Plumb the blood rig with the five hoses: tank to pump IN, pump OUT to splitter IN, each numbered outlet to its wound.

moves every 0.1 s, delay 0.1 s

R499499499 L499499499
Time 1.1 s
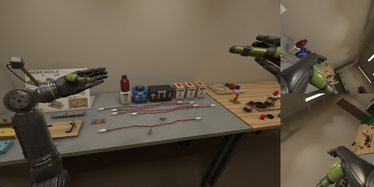C529 R566509327449484585586489550096t515488623i521606624m504606625r487607622l472604602e628565263 L463538350599484500499494400096t515512623i521394624m504394625r487393622l472396602e430613295 E503529

R499496499 L499497499
R499490499e500491500 L499490499e500491500
R499482499e501483499 L499482499e501483499
R499476498e500477500 L499475498e500477500
R499472498e499476503 L500472498e499475503
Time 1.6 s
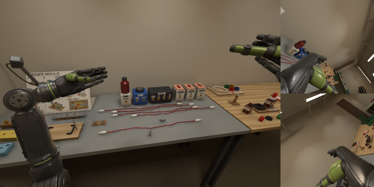C529 R566509327449484585586489550096t515488623i521606624m504606625r487607622l472604602e628566264 L463537350599484500499494400096t515512623i521394624m504394625r487393622l472396602e430614295 E503529

R499475499e499479502 L500476499e499478502
R499479499e500481500 L499480499e500481500
R499480498e500481500 L499480499e500481499
R500479498e500481499 L499479498e501480499
R500483498e502482496 L499483498e502483497
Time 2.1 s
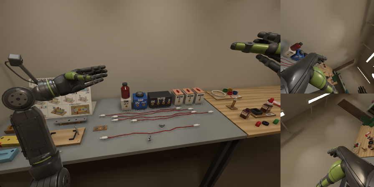C529 R566508327449484585586489550096t515488623i521606624m504606625r487607622l472604602e628565264 L463536350599484500499494400096t515512623i521394624m504394625r487393622l472396602e430613296 E503529

R499491498e502489495 L499491499e502491496
hold
R499499499
hold
hold
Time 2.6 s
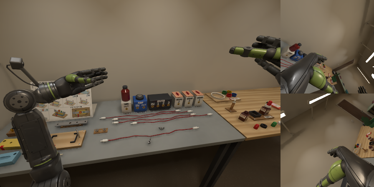C529 R566510327449484585586489550096t515488623i521606624m504606625r487607622l472604602e628565263 L463538350599484500499494400096t515512623i521394624m504394625r487393622l472396602e430613294 E503529

hold
L500499499
L503500499500500502500
L506500500499499505500
L510501502499498508500e489493503
L513504503499498511500e485491503
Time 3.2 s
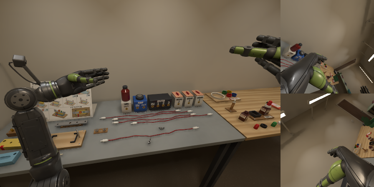C529 R566509327449484585586489550096t515488623i521606624m504606625r487607622l472604602e628565263 L465538350599490501500493400096t515512623i521394624m504394625r487393622l472396602e430612295 E503529

L515507504498497514500e483489504
L516510505497496516500e481486504
L515514506497494518500e479484504
L513518508497492520500e476482503
L509523510497491522500e473480501
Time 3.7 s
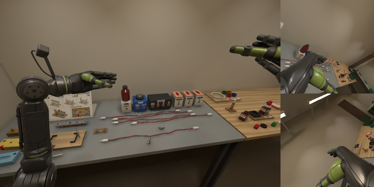C529 R566509327449484585586489550096t515488623i521606624m504606625r487607622l472604602e628564263 L474545354598520509511489401096t515512623i521394624m504394625r487393622l472396602e420605297 E503529

L503527511497490523500e473478500
L496531512497488524500e473477498
L489534512498487524500e472477495
L481535512499485524500e471476493
L472536511499484523500e472476491
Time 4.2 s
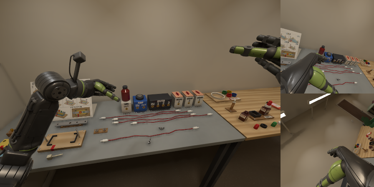C529 R566509327449484585586489550096t515488623i521606624m504606625r487607622l472604602e628565263 L472564362576560526536495407096t515512623i521394624m504394625r487393622l472396602e405593296 E503529

L465535510499484522500e474477489
L459533508499485522500e475477487
L454531505499485521500e476478485
L452528502500485519500e478481484
L452524500501486517500e481483484
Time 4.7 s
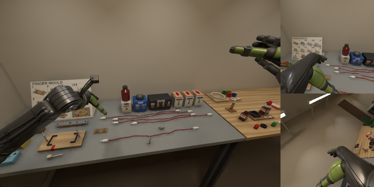C529 R566509327449484585586489550096t515488623i521606624m504606625r487607622l472604602e628565263 L449584367535584542561514422096t515512623i521394624m504394625r487393622l472396602e390581289 E503529

L454521497500487515500e482484484
L457517495500489513500e486488485
L462514494500491511500e488491486
L468512493500492509500e490491488
L474509493500493508500e493494491
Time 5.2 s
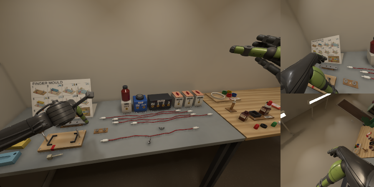C529 R566509327449484585586489550096t515488623i521606624m504606625r487607622l472604602e629564263 L424594366503589546570531436096t515512623i521394624m504394625r487393622l472396602e381573280 E503529

L480505494500495506500e495495493
L487503496500497503500
hold
L499500499
L500499499
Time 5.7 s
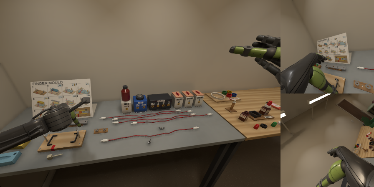C529 R566509327449484585586489550096t515488623i521606624m504606625r487607622l472604602e629565263 L416597364494588547572536441096t515512623i521394624m504394625r487393622l472396602e379571276 E503529

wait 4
L501498498
hold
L500498498
hold
hold
hold
R498500499500499500500
R495502500499497501500
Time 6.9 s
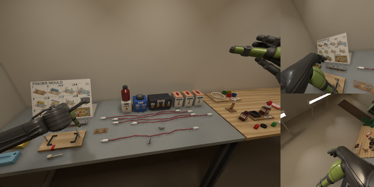C529 R566509327449484585586489550096t515488623i521606624m504606625r487607622l472604602e629565263 L416597364494588547572536441096t515512623i521394624m504394625r487393622l472396602e378571276 E503529

R490504502497493503500e500500500
R486507504496490505500e499499499
R481509504495487507500e499501500
R476511503493484509500e500501500
R472514503490482512500e500500501
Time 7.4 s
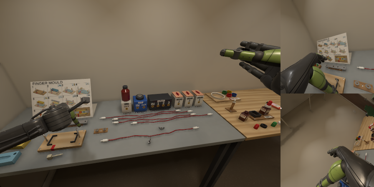C529 R559512328438485577578498563096t515488623i521606624m504606625r487607622l472604602e628565263 L416596364494588547572536441096t515512623i521394624m504394625r487393622l472396602e378571276 E503529

R469515501488479515500e500501500
R467515498486477518500e499501500
R466515494483475521500e501500497
R465513491480474525500e501500498
R467509488477474529500e500502500
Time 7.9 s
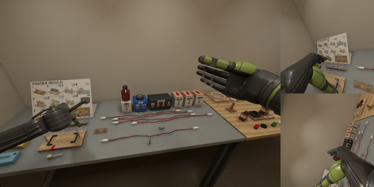C529 R541521328417478551542536584096t515488623i521606624m504606625r487607622l472604602e628565263 L416597364494588546572536441096t515512623i521394624m504394625r487393622l472396602e378571276 E503529

R470505486474474532500e501503499
R474500485471474535500e499502500
R480493487468475539500e500503500
R487487490465477541500e501503500
R496483496463479543500e500502500
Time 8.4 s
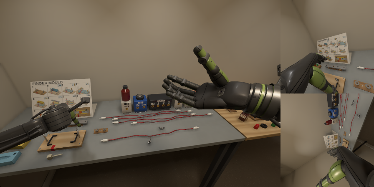C529 R526521321424443531466576555096t515488623i521606624m504606625r487607622l472604602e628566264 L416596364494588546572536441096t515512623i521394624m504394625r487393622l472396602e378571276 E503529

R505481503461480546500e500502499
R513481512459481548500e499501500
R522483522458484549500e499503501
R530488531459487549500e498503502
R536496538459489551500e499504502
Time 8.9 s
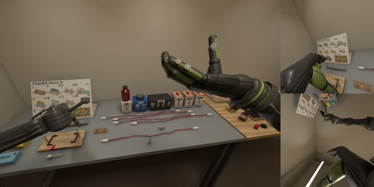C529 R532511327469429563405527484096t515488623i521606624m504606625r487607622l472604602e629567263 L416597364494588547572536441096t515512623i521394624m504394625r487393622l472396602e378571276 E503529

R542507542460493552500e498504502
R547519545461497551500e501504499
R549530545463500550500e501502499
R550541542466504549500e499503501
R549549535469508547500e499503501
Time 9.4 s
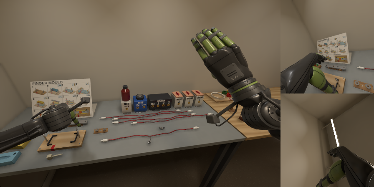C529 R556520352507483598433426492096t515488623i521606624m504606625r487607622l472604602e628568263 L416596364494588546572536440096t515512623i521394624m504394625r487393622l472396602e378571276 E503529

R547557528470511544500e499502501
R545562520472514540500e500502500
R540562510475517536500e499500502
R536562502477519532500e499501502
R532558496479519528500e499503501
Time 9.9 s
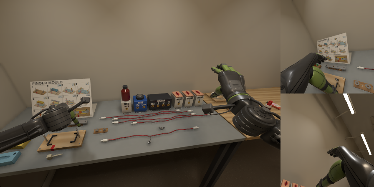C529 R582554366516547587511412546096t515488623i521606624m504606625r487607622l472604602e628569263 L416596364494588546572536441096t515512623i521394624m504394625r487393622l472396602e378571276 E503529

R528554490481519524500e499502501
R523549486483518519500e499500502
R518541484485517515500e499500503 L500499499
R515534483487515513500e499500502
R512527485489513510500
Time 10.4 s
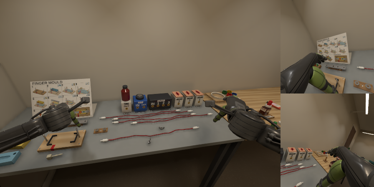C529 R596585360513579560562446557096t515488623i521606624m504606625r487607622l472604602e628570263 L416596364494588546572536441096t515512623i521394624m504394625r487393622l472396602e378571276 E503529

R510521487491510507500
R506514490494507504500
R503509492497505502500
R501503496499502501500
hold
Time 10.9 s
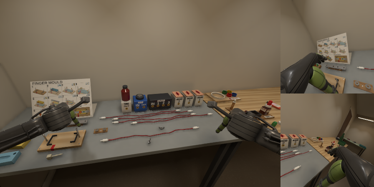C529 R601596354512588546578463551096t515488623i521606624m504606625r487607622l472604602e628571263 L416596364494588546572536441096t515512623i521394624m504394625r487393622l472396602e378571276 E503529

hold
hold
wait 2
R500497498
hold
hold
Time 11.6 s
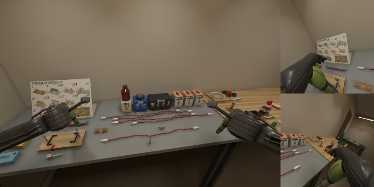C529 R601596353512588546578463551096t515488623i521606624m504606625r487607622l472604602e628571263 L416596364494588546572536441096t515512623i521394624m504394625r487393622l472396602e378571276 E503529

hold
E499504
E496524
E492551
E488573
E488575
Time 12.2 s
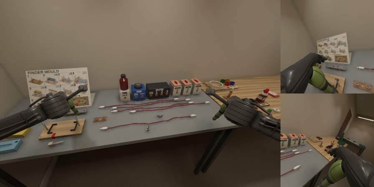C536 R598593356511588546577463553096t515488623i521606624m504606625r487607622l472604602e627568266 L413593363493588546573536442096t515512623i521394624m504394625r487393622l472396602e377568274 E502536

E491555
hold
hold
hold
hold
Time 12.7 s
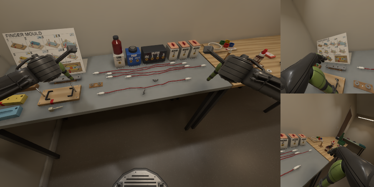C550 R594589362509588546575463555096t515488623i521606624m504606625r487607622l472604602e626564273 L409589361491588546575536445096t515512623i521394624m504394625r487393622l472396602e376564272 E500550

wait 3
B501498500
B503494501
B505488502
L503499500500500501500 B507483503
R503501500 L504498500 B509478503
